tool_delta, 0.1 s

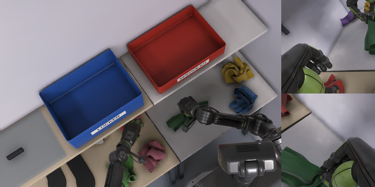R 32 1843 638, -7 99 11, -64 -13 76, 0, tips 16 34 123, 21 47 124, 4 44 124, -12 48 119, -28 87 110. L -183 1826 540, 16 91 39, -34 42 -84, 38, tips 15 -20 124, 20 -73 126, 4 -73 125, -12 -73 122, -27 -76 109. Base. Camera 1932, -9 92 37, 100 10 0

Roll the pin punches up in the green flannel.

R499504511505501500500t503526488i498482491m501494496r500500500l500501499 L500500500500500500501t499501500i500500500m500500500r500500500l500500500 B500500500
